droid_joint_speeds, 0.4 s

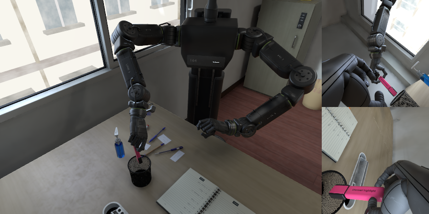R joints 111 28 -139 82 57 -23 38, 685 -194 195, 35 -34 -87, 76 65 5, 10, tips 13 24 91, 15 54 91, 5 38 52, -9 36 47, -18 36 43. L joints 72 44 -114 96 62 41 2, 511 24 161, 40 -77 -50, -13 49 -86, 13, tips 14 -22 91, 14 -57 92, 5 -37 63, -9 -34 55, -18 -33 50. Torso joints 712. Camera 1175 62 774, -77 -23 -59, -26 96 -4

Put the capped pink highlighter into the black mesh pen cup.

[-0.23, 0.05, 0.17, -0.10, -0.19, 0.00, 0.05, 1.00, 0.002, 0.017, -0.007, 0.004, -0.017, -0.008, 0.000, 0.000, 0.000, 0.000, 0.000, 0.000, 0.000, 0.000, 0.000, 0.00, 0.00, 0.00, 0.00, 0.00, 0.00, 0.00, 0.84, 0.000, 0.000, 0.000, 0.000, 0.000, 0.000, 0.000, 0.000, 0.000, 0.000, 0.000, 0.000, 0.000, 0.000, 0.000, -0.001]
